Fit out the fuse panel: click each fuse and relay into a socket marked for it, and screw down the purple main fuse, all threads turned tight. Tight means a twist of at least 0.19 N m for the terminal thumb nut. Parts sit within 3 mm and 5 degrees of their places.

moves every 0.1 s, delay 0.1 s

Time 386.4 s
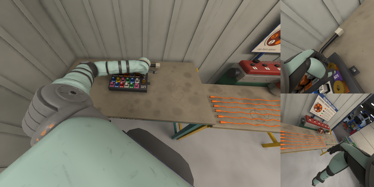C556 R648549237500600500586500550081t513490603i518589604m503590605e592498161 L505631383500600500502500400014t519475604i517445605m503452603e435577338

hold
L501499500
Lt497460476
hold
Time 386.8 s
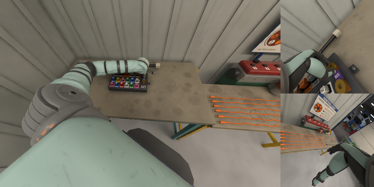C556 R648549237500600500586500550081t513490603i518589604m503590605e592498161 L505631383499600500496500400014t520475604i517444605m504453603e433576338

L502500500500503499500
L503500500500506499500
L503500500500508500500t496461477i499533483
L503500500499509500500
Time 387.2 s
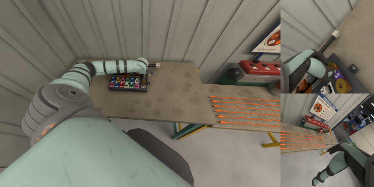C556 R648549237500600500586500550081t513490603i518589604m503590605e592498161 L505631383500600501491501400014t520475604i517444605m503453603e433576338

L503499500499507500500t495461477
hold
hold
L504500500500503499500t494461477m501504498
